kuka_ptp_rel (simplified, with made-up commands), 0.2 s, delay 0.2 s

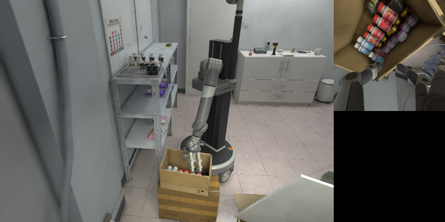R joints -49 69 -12 91 -21 15 -16, 569 332 618, 29 -8 -95, 26 97 0, 39, tips 0 -32 176, 30 124 157, 0 30 178, -30 124 157. Torso joints 739. Base. Camera 1325 1140 1577, -53 -72 -46, -80 60 -3

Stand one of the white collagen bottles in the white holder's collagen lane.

PTP_REL {A1 -0.50, A2 -0.15, A3 -0.34, A4 1.09, A5 6.73, A6 -2.20, A7 8.10}
